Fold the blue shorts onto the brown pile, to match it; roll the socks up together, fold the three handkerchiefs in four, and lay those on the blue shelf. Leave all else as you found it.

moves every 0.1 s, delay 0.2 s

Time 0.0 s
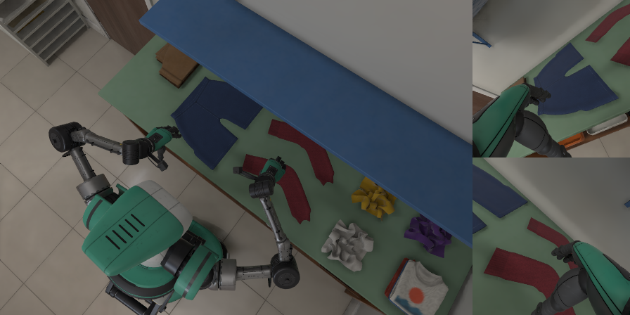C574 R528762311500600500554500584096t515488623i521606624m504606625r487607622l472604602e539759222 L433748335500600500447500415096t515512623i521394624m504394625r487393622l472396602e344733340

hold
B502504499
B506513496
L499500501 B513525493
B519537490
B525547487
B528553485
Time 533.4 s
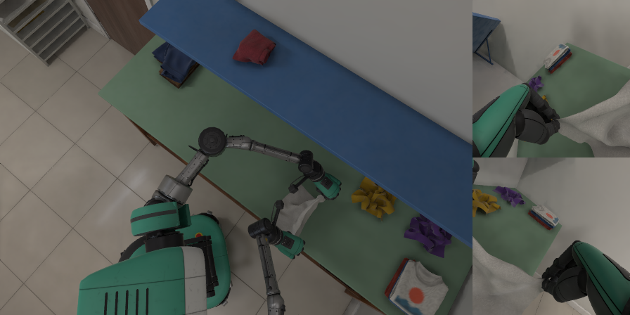C574 R553768245525597494584475452000t515535625i522547625m504546625r488547622l472549609e521704179 L587768289523597490427524564000t516461624i521450625m504454625r487453622l473451609e478722329

R511514491 L511514491
R512514491 L511513491500500500500
R511513491 L511513491
R510511492 L511512492e511504489
R509510493 L509511493
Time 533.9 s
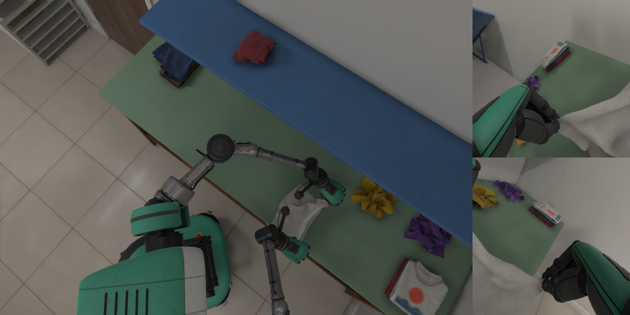C574 R559776241525597494584476452000t515535625i522547625m504546625r488547622l472549609e523707175 L593775284523597489427524564000t516461624i521450625m504454625r487453622l473451609e484726324

R507508494 L507507495
R504506496 L504505496
R502502498 L502502498
hold
hold
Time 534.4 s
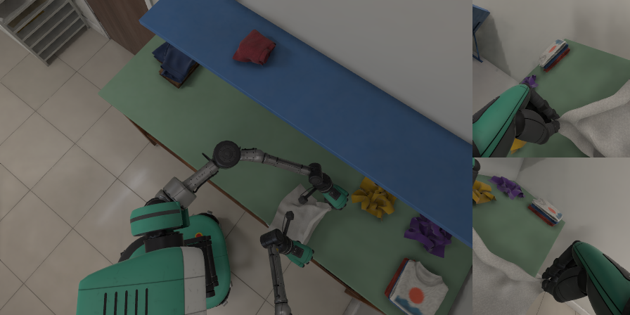C574 R563780237525597494584476452000t515535625i522547625m504546625r488547622l472549609e524710173 L597780281523597489427524564000t516461624i521450625m504454625r487453622l473451609e489728320

hold
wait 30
R502502498500500501500 L502503498
R504505496 L504506497501500501500
R507509493500501502500 L508509494
R509511492501501502500 L510510493501500502500
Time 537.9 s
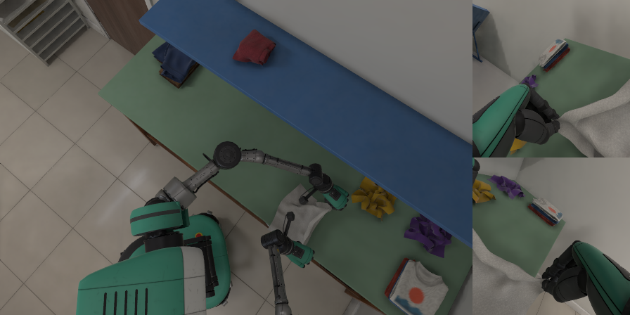C574 R564782236524597494584476452000t515535625i522547625m504546625r488547622l472549609e524710172 L598782280522597490427524564000t516461624i521450626m504454625r487453622l473451609e490729319

R510512491501500502500 L511512491501500502500
R511511491 L511512491502500501500
R511511490 L512511491
R511510490 L512510491
R506505495 L506504495499500499500
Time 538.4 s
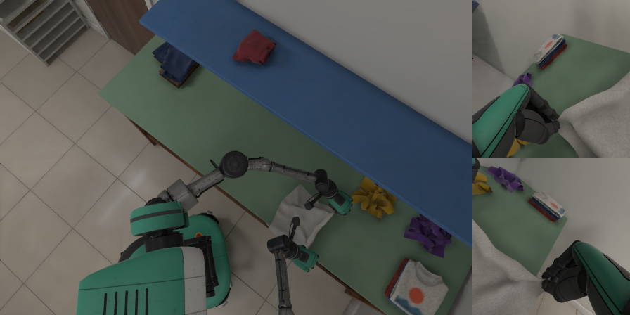C574 R569787233521598495585479452000t515535625i522547625m504546625r488547622l472549609e525713169 L603787276520598492426521564000t516461624i521450626m504454625r487453622l473451609e495732312

R499497501500500499500 L499497500
R492489507499500498500 L492489507499500498500
R487485510499500498500 L488486510499500498500
R485488510498500497500 L485488511498500498500
R486492510498500497500 L486491510497500497500e484494521
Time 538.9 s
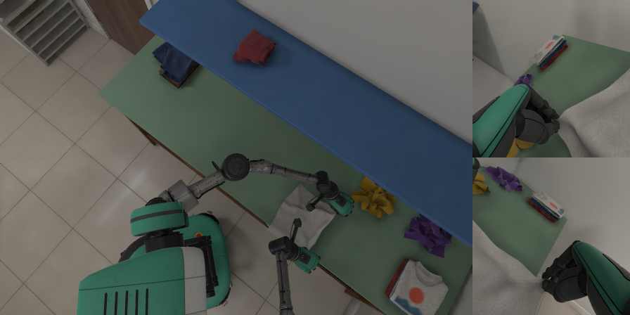C574 R569786232523597494585477452000t515535625i522547625m504546625r488547622l472549609e526714169 L604787276522597491427523564000t516461624i521450626m504454625r487453622l473451609e496733310

R486494511498500496500 L486493511497500497500
R485495511498501496500 L485495512497500497500
R484496512498500496500 L484496511497500497500
R485497512498500496500 L484497511497500496500
R485499511497500496500 L485499511496500496500
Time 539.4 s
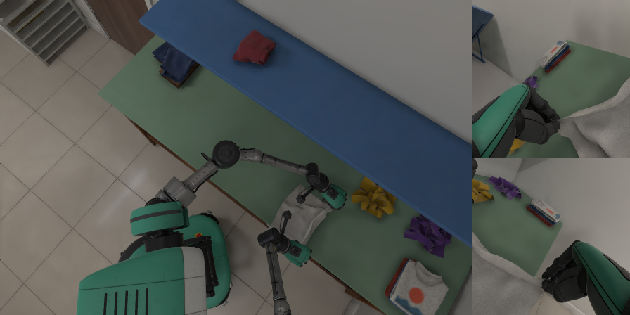C574 R562783237529595491583470452000t515535625i522547625m504546625r488547622l472549609e524712175 L596783282527595486428529563000t516461624i521450626m504454625r487453622l473451609e488731321

R485501511497500496500 L485501512496501497500
R485503511496500496500 L485503512496501498500
R486505511496501496500e497515518 L485506511495501498500
R486508511496501497500e499523515 L486508511495500497500
R486510511497501497500e499526513 L487509511496500497500
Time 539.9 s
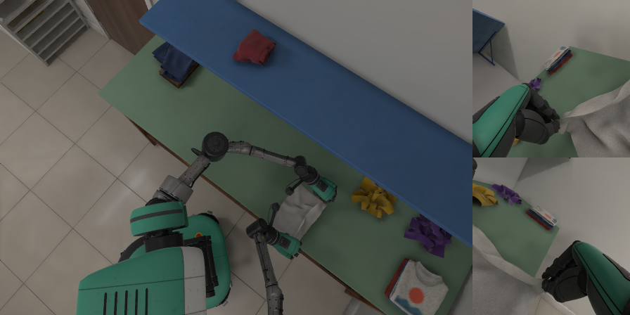C574 R555783243536592485580462454000t515535625i522547625m504546625r488547622l472549609e523713184 L589783288532593480430538561000t516462624i520450625m504454625r487453622l473451609e478734330

R486511510497500496500e497523515 L487510510496501498500
R488510509497501496500e495519515 L488509509496501498500
R488511509496501497500e493513517 L488512509495501498500
R489512509496501497500e491507519 L489512508496501497500
R490512507497500497500e490503518 L491513507496501498500e490518501
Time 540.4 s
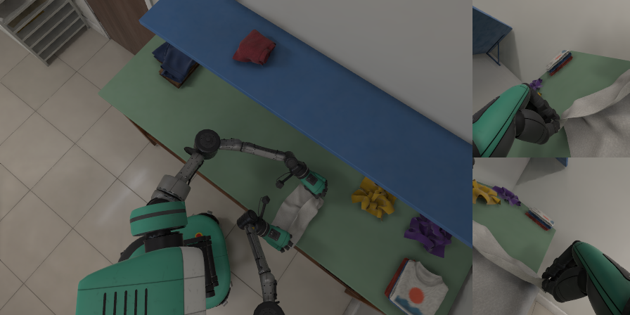C574 R548788248540589479577454455000t515535625i522547625m504546625r488547622l472549609e521725192 L583788293536589473433545559000t515462624i520450625m504454625r487453622l473451609e470740334

R492511506498500497500e491503515 L493511505497501498500e492517500
R494509504498500498500e493503512 L494509504498501499500e494514499
R496507503e495503509 L496507503498500499500
R498502501 L498502502
L499501501
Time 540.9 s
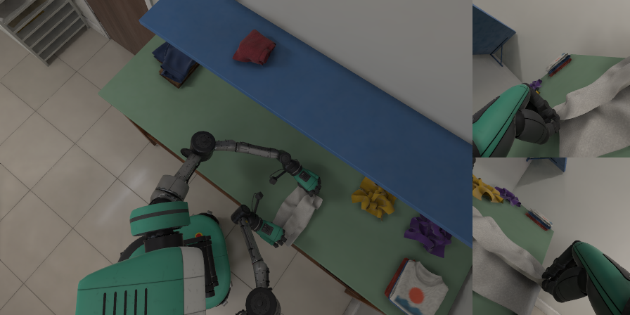C574 R544794251544586474575449457000t515535625i522547625m504546625r488547622l472549609e517728200 L579794295538586467435551557000t515462624i520450625m504454625r487453622l473451609e465748335

hold
hold
R500500500
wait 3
R500498500501501502500t501512496i499495498m500500499r499503500l500502500 L500498499502501503500t501491497i500508497m500500499r500497500l499497501
R500497501503501505500t500499499i500510502m500513501r499511501l498512502e505503492 L500497499504501505500t500504500i501493501m500487501r499488501l496488502
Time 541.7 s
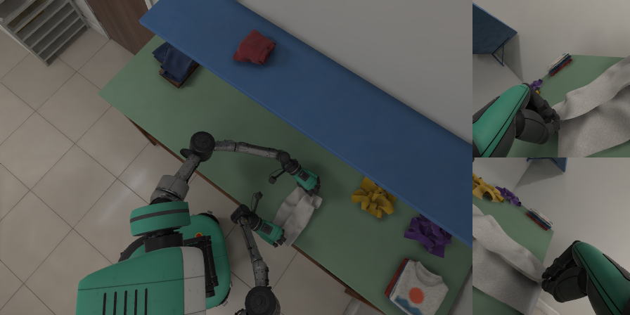C574 R544794252544586474575449457000t515535625i522547625m504546625r488547622l472549609e517728201 L579794296539586466435552556000t515462624i520450625m504454625r487453622l473451609e464749335

R501497500504500506500t500484500i501526502m500527501r498530502l499525501 L500496499505500506500t500519501i501475502m500475502r499472501l498473501
R501498499504500506500t500479500i501530501m500529501r499529500l500526500e507505488 L500498499505500506500t500523501i500473501m500470500r500472500l501472500
R501498500504500506500t500481500i499522499m500518499r501519499 L500498499505500506500i500477498r501482499
R501499500504500507500t500491500i498512498m500510499r502508498l502509499e507507488 L500499499505500506500r501491499l502491499
R502500500504499507500l501505499 L500499498505500506500l501497499
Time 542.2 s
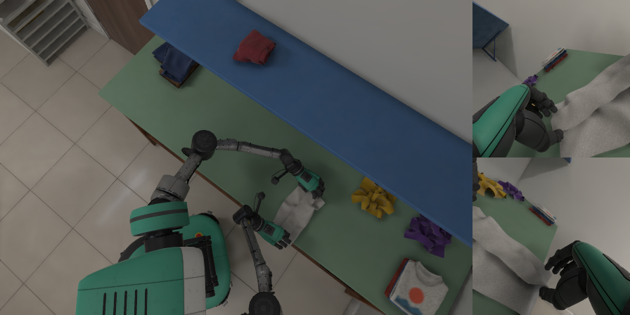C574 R544793252536591479578458454039t515520625i523572627m504574626r486576623l471575611e519729197 L578793296531591472432542560039t515481625i521427627m504426626r487425622l471423610e467745335

R502500500504499507500e506507488 L501499498505500505500r500498500
R503499500504499506500 L501498497505500505500
R503500500503500506500e503497492 L500499497505500506500
R503500500503500507500 L500500497505500506500
R503499500504499507500 L501500498505500506500
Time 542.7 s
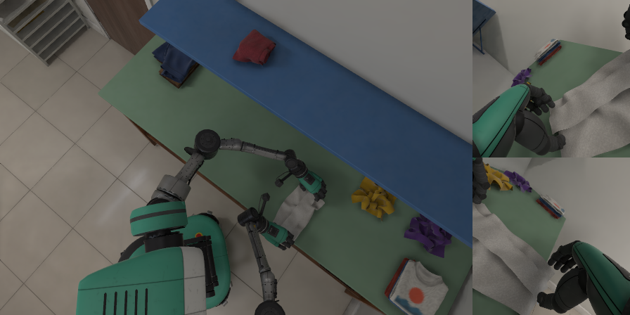C574 R545793252526596486583471453051t515514625i521580625m504580625r488580622l472582609e522731191 L578793295522596481428529563051t515486625i521420625m504421625r487420622l473418609e470740334

R503500499504499507500 L501500498505501506500
R503500499503499506500 L502500497505501506500
R504501500503498506500 L502500496505501505500
R504501500504498507500 L502501497505501505500
R505501500504498507500 L502501496505501506500
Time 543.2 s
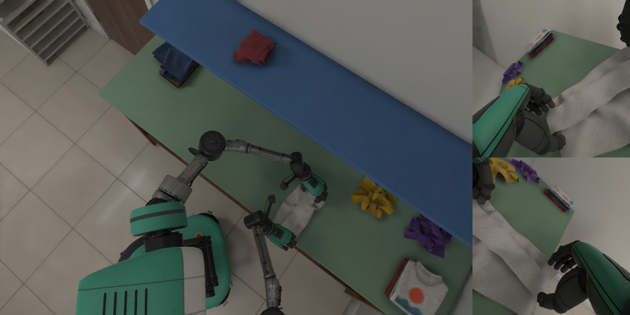C574 R546794253514599492586483453051t515514625i521580625m504580625r488580622l472582609e523730187 L579794294511599489426516565051t515486625i521420625m504421625r487420622l473418609e475737331

R505501500503499506500 L502501496505501505500
R503501499502499504500 L501501497
L500500500501500501500
L500499501
L500499500
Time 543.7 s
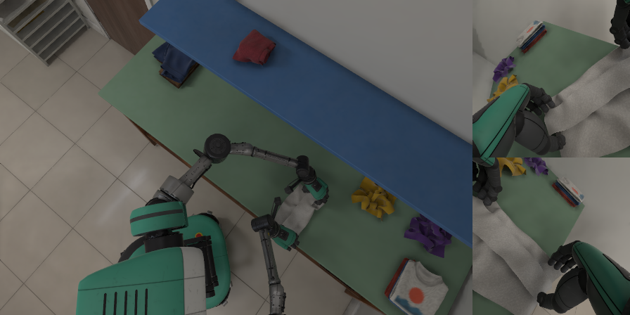C574 R548794253505600498589495455051t515514625i521580625m504580625r488580622l472582609e525731182 L579795293504600496426505567051t515486625i521420625m504421625r487420622l473418609e480734328

L500499499501500500500
R501500501501500501500 L499500499502501501500
R501500503502499503500 L498499500503502503500
R501500505503498506500 L497500501504502505500
R500501507503498507500 L495500500506503506500
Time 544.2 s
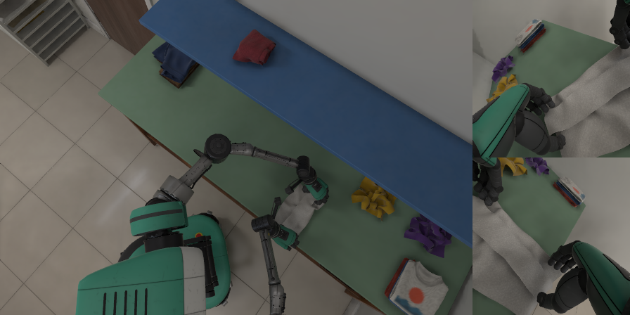C574 R548794253504600498589496455051t515514625i521580625m504580625r488580622l472582609e525731182 L579795293503600498427503568051t515486625i521420625m504421625r487420622l473418609e480734328

R500502508503498507500 L494501500506503506500
R498502509503498507500 L494502502505503505500
R498503508503498505500 L495503502504502504500
R499504506502499504500 L496504501503502503500
R499503503
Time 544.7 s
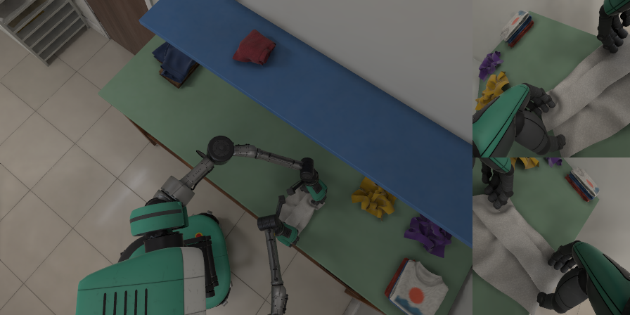C574 R547795257492600504590509458051t515514625i521580625m504580625r488580622l472582609e525733182 L576795294493600507430490571051t515486625i521420625m504421625r487420622l473418609e483732325

hold
L499499500
R500499500
hold
L500500500
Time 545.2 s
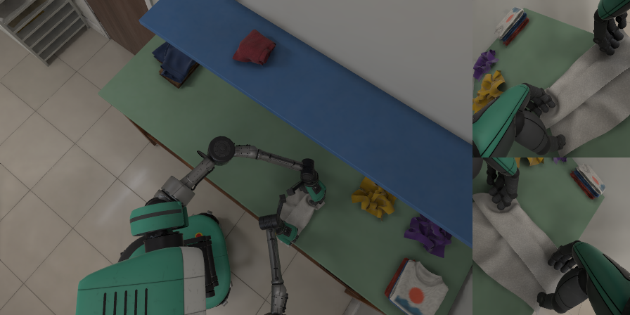C574 R547796259489599505590512459051t515514625i521580625m504580625r488580622l472582609e525734182 L575796294492599509431488572051t515486625i521420625m504421625r487420622l473418609e484732325

hold
R499500500 L500501500
R499501500
L499501500
R500501500 L499501500
R500501500
L500501500
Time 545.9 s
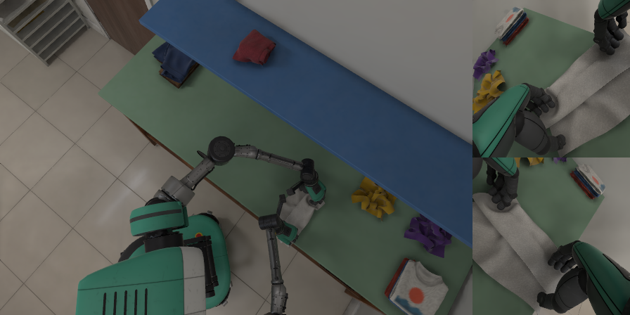C574 R547797259489599505590512459051t515514625i521580625m504580625r488580622l472582609e525734182 L575797294492599509431488572051t515486625i521420625m504421625r487420622l473418609e484732325

R499501500 L500502500m501500500
hold
hold
Lm500499500
Ri501499500 L499501500
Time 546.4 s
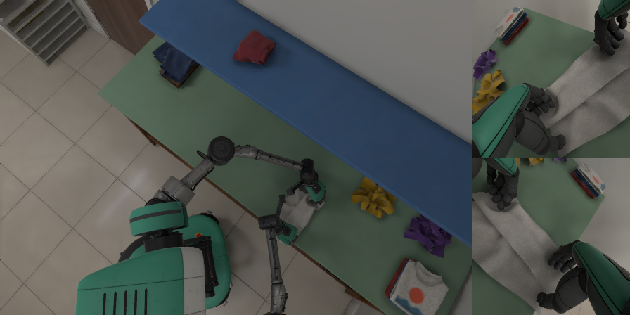C574 R547797259489599505590512459051t515514625i521580625m504580625r488580622l472582609e525735182 L575797294492599509431488572051t515486625i521420625m504421625r487420622l473418609e484732325

hold
R499500501 L498501501i499500500m500499501
R497500502 L496501503
R494500505 L493501505
R491500507 L490501507
R489500508i499500500 L489501508
R489500508 L489500509
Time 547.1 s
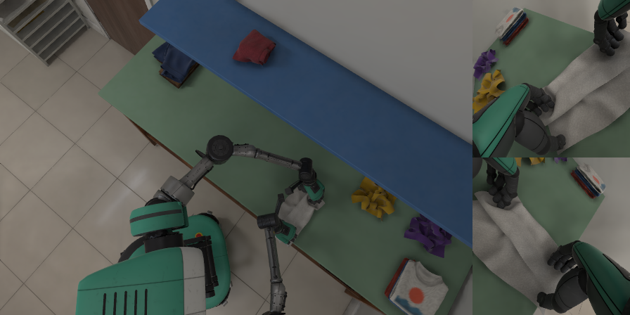C574 R545797260489599505590512459051t515514625i521579625m504580625r488580622l472582609e524735183 L574797295492599509431488572051t515486625i521420625m504419625r487420622l473418609e482732326

R489500508 L489500509
R490499508 L488500508
R490499507 L489500508
R491500507 L491500507m500501500
R493500505 L493500505m500502500
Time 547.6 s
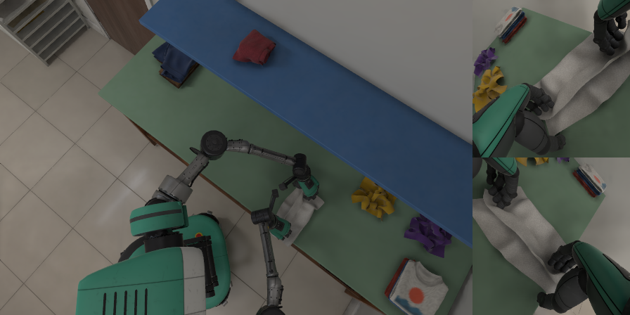C574 R540797264489599505590512459051t515514625i521580625m504580625r488580622l472582609e523735187 L568797300492599509431488572051t515486625i520420625m504419626r487420622l473418609e477732330

R495500504 L494500503
R496500502 L496500502
R498500501
Ri501500500
hold
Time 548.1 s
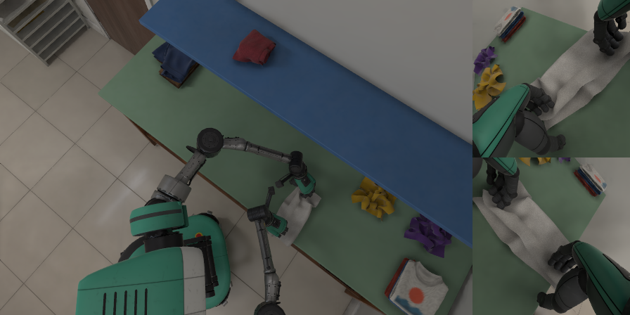C574 R537797266489599505590512459051t515514625i521580625m504580625r488580622l472582609e522736190 L565797302492599509431488572051t515486625i520420625m504420626r487420622l473418609e474732333

L500500500
R498500501 L498500502
R496500504 L495500504
R493500505 L493500505m501501499
R493500505 L493500506
R492500505 L493501505
R493500506m501499501 L493501505i501501500m499499500
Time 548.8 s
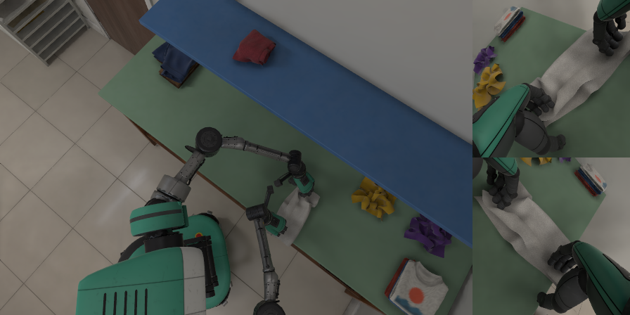C574 R536797267489599505590512459051t515514625i521580625m504580625r488580622l472582609e521736191 L564797303492599509431488572051t515486625i520420625m504421625r487420622l473418609e472732334

R493500506 L493500505
R493500505i499499501 L492500506
R492500505i499499500m500499500 L493500506
R492500506 L493500506
R495500504 L495500503
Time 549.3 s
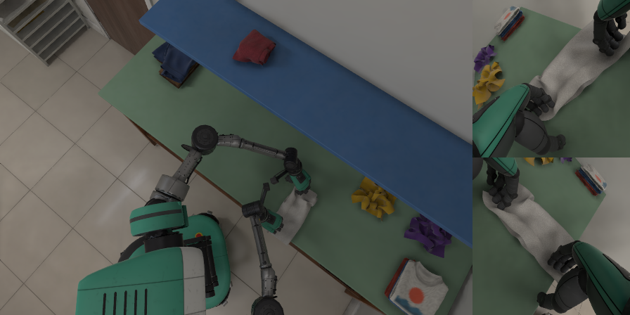C574 R532797270489599505590512459051t515514625i521580626m505580626r488580622l472582609e520737194 L560797306492599509431488572051t515486625i521420625m504421625r487420622l473418609e468732336

R498500502 L497500502
Ri501501500
Rm500500499
Li499501500
R499500500
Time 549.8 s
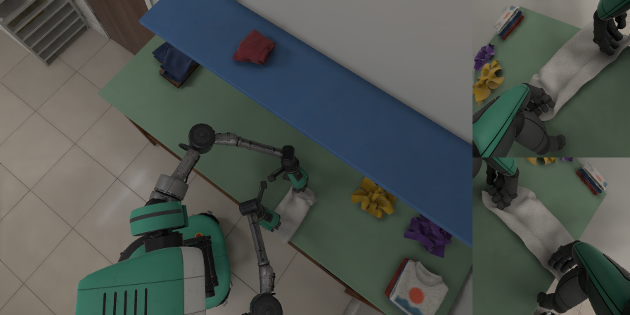C574 R530797272489599505590512459050t515514625i521579625m504579626r488580622l472582609e519737196 L558797308492599509431488572051t515486625i521420625m504421625r487420622l473418609e466732337

R497499502 L497499502
R494497504500499499500 L494498504i500501500
R491495506499499497500 L492495506498499498500
R490492507498499495500 L490492507496499496500i501500500
R490490507497498493500 L490489508494499494500i500499500
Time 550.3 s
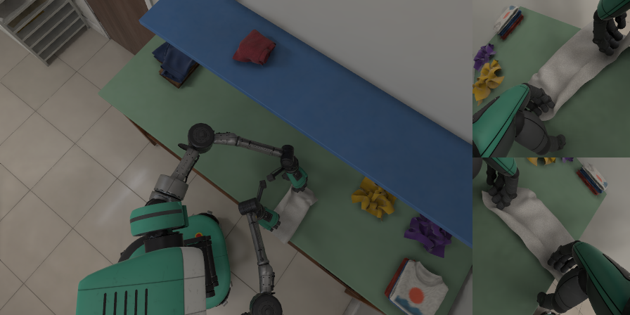C574 R528797273490599505591511460051t515514625i521580625m504579625r488580622l472582609e518737197 L557797309492599509431488572050t515486625i521421625m504421625r487420622l473418609e464732338

R491488507497498492500e493496512 L491487507494499494500
R492487505497498492500e493499510 L493487506494499494500
R494487503498499493500e495500507 L495487504495499495500
R496489502498499495500e496498506 L497489503496499496500
R498493501498499497500 L498493501497500498500
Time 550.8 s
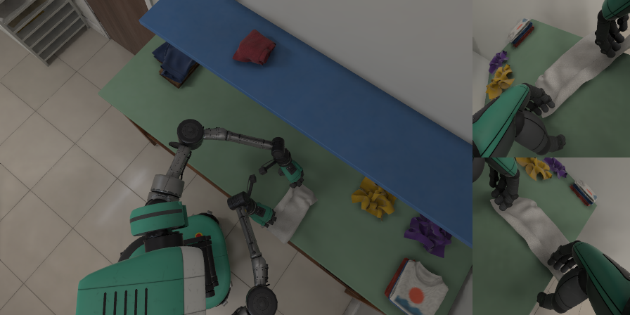C574 R524791276502600499592498462051t515514625i521580625m504579625r488580622l472582609e515735203 L553791312502600499429502571051t515486625i521420625m504421625r487420622l473418609e454732341

R499496501 L499496500
hold
hold
R501499499500500499500 L500500499
R507498497500500498500 L504499495498501499500
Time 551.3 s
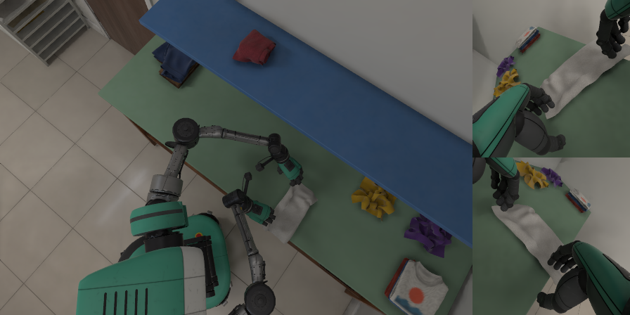C574 R524789276506600497593493463051t515514625i521580625m504579625r488580622l472582609e514734204 L552788312505600496429506570051t515486625i521420625m504421625r487420622l473418609e452732342

R513497494499501497500 L509498490497502497500
R520496490498502495500 L514498484496503496500
R525496488497503493500 L518497480495504495500
R525497487497503492500 L519498480494505494500
R523499487497502491500e504507493 L518500482493505494500
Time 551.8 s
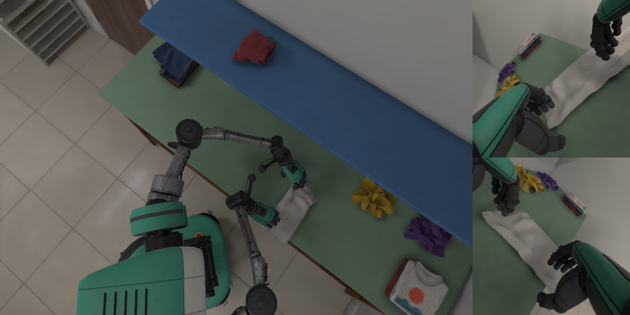C574 R530787273512599495591487462051t515514625i521580625m504579625r488580622l472582609e515733203 L556788307508599491432512572051t515486625i521420625m504421625r487420622l473418609e455733341

R520501487496502490500e503513493 L518501484492504493500
R517505487495501489500e501513496 L517504487491502492500
R512509490495501489500 L512509491491501492500
R507512494496500490500 L508512495492500493500
R502513498 L503513497
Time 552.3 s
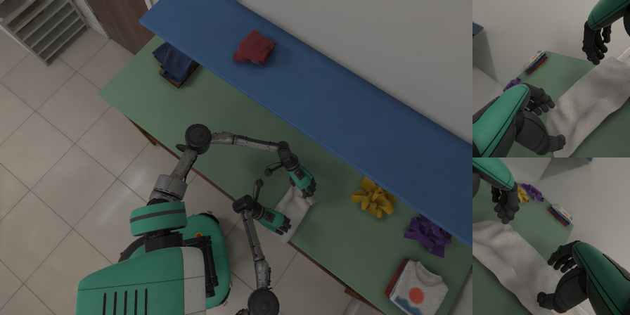C574 R542788266528595487586469460051t515514625i521580625m504579625r488580622l472582609e517736200 L566788298519595476440530574051t515486625i521420625m504421625r487420622l473418609e462737338

R500511499 L501511499498500498500
R500506499 L500506500500500499500
R500502499
hold
hold
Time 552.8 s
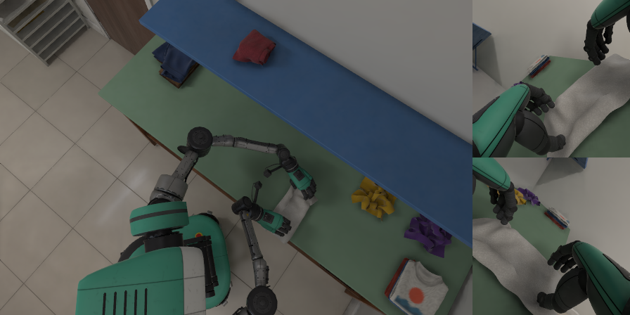C574 R543793265534593485584463461051t515514625i521580625m504579625r488580622l472582609e516739200 L568793297524593471442538572051t515486625i521420625m504421625r487420622l473418609e463742337

R500500500
R500501500 L500501499
R500501500 L500502499
R500501500 L500502499
R501501499 L500502499
R501502499 L501502499
L501502499
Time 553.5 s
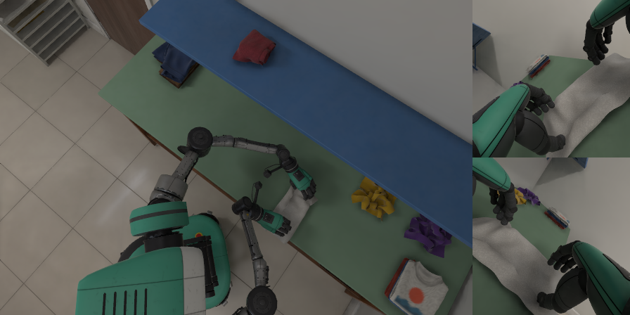C574 R543794265534593485584463461051t515514625i521580625m504579625r488580622l472582609e516740200 L568794297524593471442538572051t515486625i521420625m504421625r487420622l473418609e463743337

R500502500 L500502499
R500502500 L500502499
L500502499
R501501500
Lt500500499
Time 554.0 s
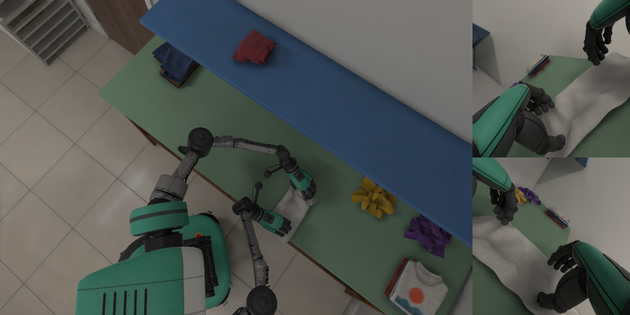C574 R543795265534593485584463461051t515514625i521580625m504579625r488580622l472582609e516740200 L568795296524593471442538572051t515486625i521420625m504421625r487420622l473418609e463743337

hold
L500502499
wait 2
R499499500 L500501500
R498499501e499505500 L499499501t500500501
R497499502e499506501 L498499501
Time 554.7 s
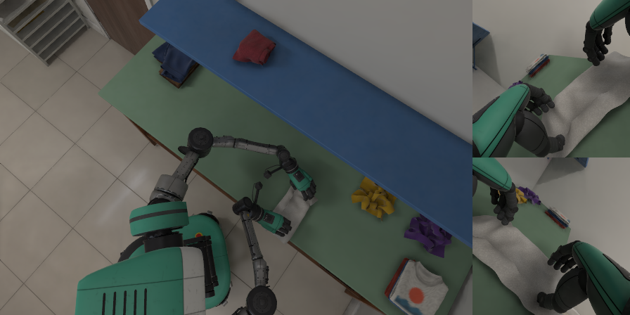C574 R544795265534593485584463461051t515514625i521580625m504579625r488580622l472582609e516740200 L568795296524593471442537572051t515486624i521420625m504421625r487420622l473418609e463743337

L497499502
R498500502 L496501502
R497501502 L496502503t501501500
R497502501 L497503502t501502500
hold
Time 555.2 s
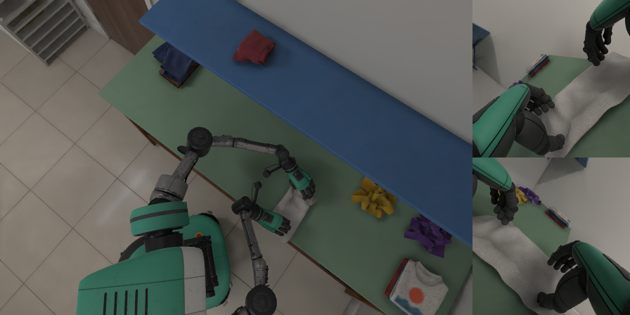C574 R543795266534593485584463461051t515514625i521580625m504579625r488580622l472582609e516742201 L567795297524593471442537572049t514485625i521420625m504421625r487420622l473418609e462743337

hold
Lt501505500
Lt502506500
Lt502507501
R500501501t500499500
Lt502508501
hold
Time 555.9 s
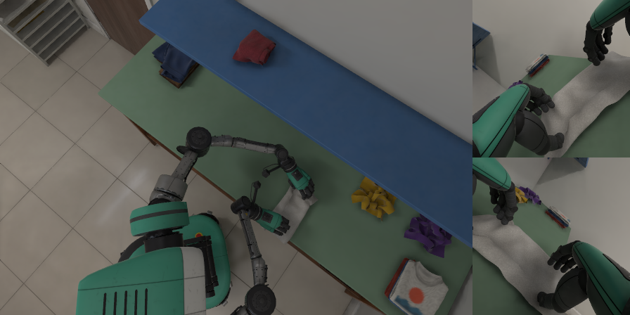C574 R542796266534593485584463461050t515515625i521580625m504579625r488580622l472582609e515742201 L566795298524593471442537572047t515483624i521420625m504421625r487420622l473418609e462743337

Lt502509500
hold
Rt500498500 Lt502509500
Lt501509500
Lt501509500
R501501500t501497500 L500503500t501509500
Lt501509500
Lt501509500
R500502500
hold
Lt501509500
hold
Rt501497500
Rt501496500 L499504501
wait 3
R499502502 L498503502
R497502503 L496504503
R495502504t501496501 L494504504t501510501
R494502505 L493504505
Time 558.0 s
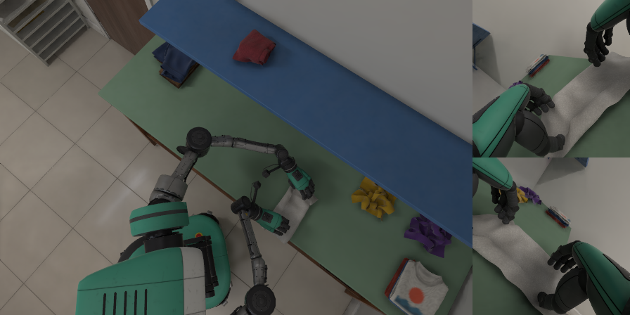C574 R542796266534593485584463461050t515515624i521580625m504579625r488580622l472582609e515743201 L567795297524593471442537572050t515486624i521420625m504421625r487420622l473418609e462743337

R494503506t501493501 L493505506t502511501
R494503506 L493506507
R493504507t502490501 L492506507t502513500
R493504507t502488501 L492506506
R494504506t503487501 L493506506t501515500
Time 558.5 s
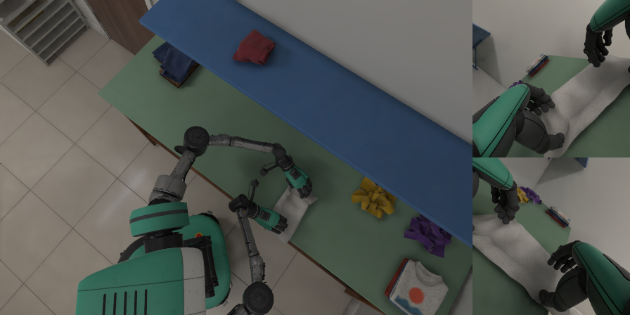C574 R540796268534593485584463461046t514519624i521580625m504579625r488580622l472582609e514743203 L564795299524593471442538572047t515483625i521420625m504421625r487420622l473418609e459743338

R495504505t504485500 L494507506t500516499
R496504505t504484500 L496507505t499516499
R497504504t504483500 L497507504t498516499
Lt498517500
R498504503t505482500 Lt498518500
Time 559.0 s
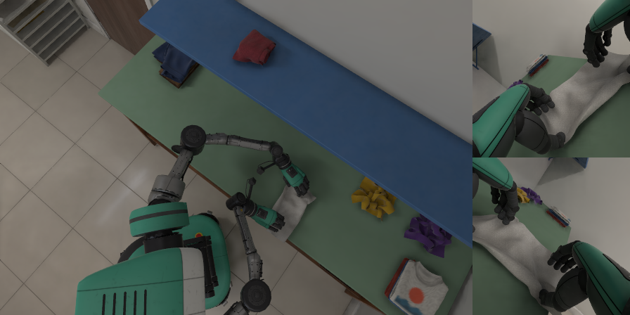C574 R537796270534593485584463461045t514519624i521580625m504579625r488580622l472582609e512744205 L561796301524593471442538572047t517483624i521420625m504421625r487420622l473418609e457743339

Rt505481500 Lt498519500
Rt505481500 Lt498519500
Rt505480500e498495503 Lt497520499
hold
R497505504t504479500 L497506505
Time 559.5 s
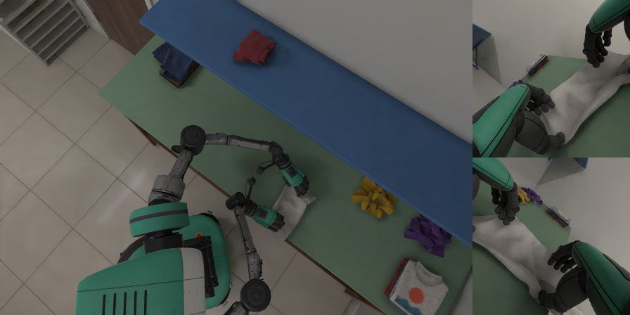C574 R537796270534593485584463461047t515517624i521580625m504579625r488580622l472582609e512744205 L561795301524593471442538572048t516483624i521420625m504421625r487420622l473418609e457743339

R496505505 L496507506
R494505506 L495506507t498517499
R493504507t504481500e495499508 L493506508t498516499
R491504508e495497508 L491505509t499516499
R491504507500499500500 L491504509t500514499
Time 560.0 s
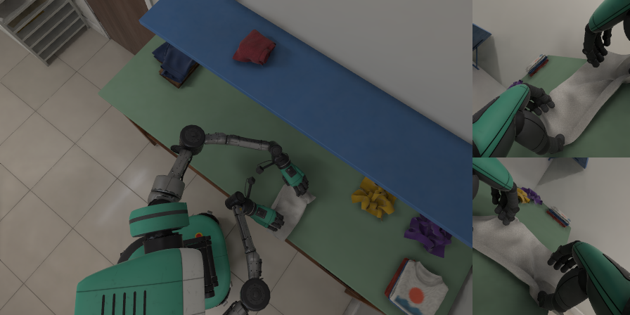C574 R536796270534593485584463461049t515516624i521580625m504579625r488580622l472582609e511742206 L560795301524593471442538572050t515485624i521420625m504421625r487420622l473418609e456742340

R494504505 L492504508
Rt501483499 L492503507t502510500
L493503506t502508500
Rt500483499 Lt503506500
Lt502505500
